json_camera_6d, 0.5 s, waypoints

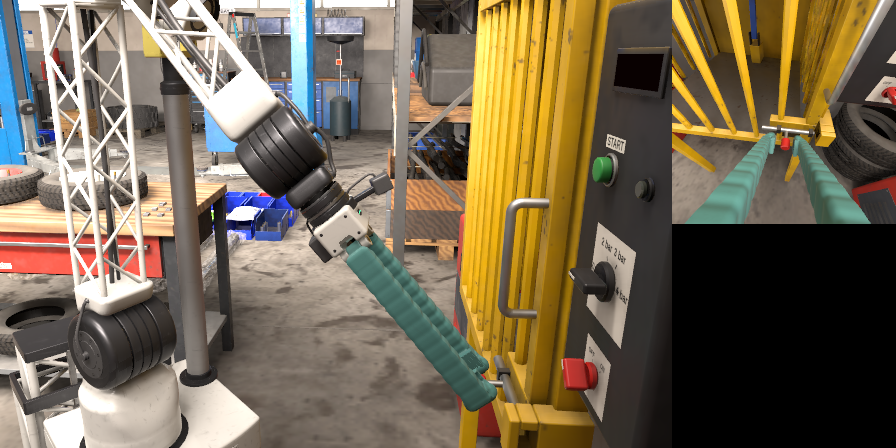R 191 216 792, 64 75 16, -10 29 -95, 45. Camera 1304, 0 -96 -29
{"arm": {"position": [0.191, 0.216, 0.792], "rotation": [0.763, -0.593, -0.256, -0.096, 0.289, -0.953], "gripper": 0.045}}

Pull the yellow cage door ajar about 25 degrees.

{"arm": {"position": [0.151, 0.178, 0.770], "rotation": [0.751, -0.588, -0.301, -0.136, 0.308, -0.942], "gripper": 0.038}}
